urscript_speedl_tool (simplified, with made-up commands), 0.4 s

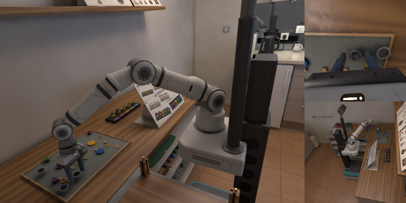R -369 585 625, 1 100 0, -40 0 -92, 52. Base. Camera 625, -3 40 91, 100 8 0

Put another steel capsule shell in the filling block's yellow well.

speedl(in_tool([0.000, 0.000, 0.002, 0.00, 0.00, 0.00]), a=5)
rq_move(180)
set_base([0.000, 0.000, 0.000])
